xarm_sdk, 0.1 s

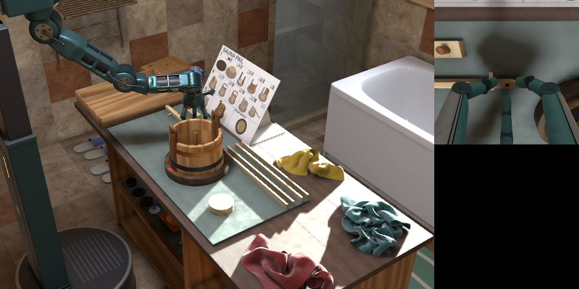R 579 -170 906, 0 0 -100, -52 -86 0, 38, tips 0 -27 152, 23 13 152, -24 14 152. Base. Camera -473 -1922 2184, 46 69 -56, 83 -56 -1
arm.set_servo_cartesian([578.8, -170.2, 905.6, 179.9, -0.1, -31.2])
arm.set_gripper_position(216)
arm.move_thumb(0.0, -27.3, 152.3)
arm.move_index(23.0, 13.3, 151.9)
arm.move_middle(-23.7, 13.7, 152.2)
base.move(0.0, 0.0, 0.0)

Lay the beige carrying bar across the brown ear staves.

arm.set_servo_cartesian([578.7, -170.2, 884.4, 179.8, -0.1, -31.2])
arm.set_gripper_position(219)
arm.move_thumb(0.0, -27.8, 152.3)
arm.move_index(23.3, 13.4, 152.0)
arm.move_middle(-23.7, 13.9, 152.2)
base.move(0.2, 0.0, 0.0)
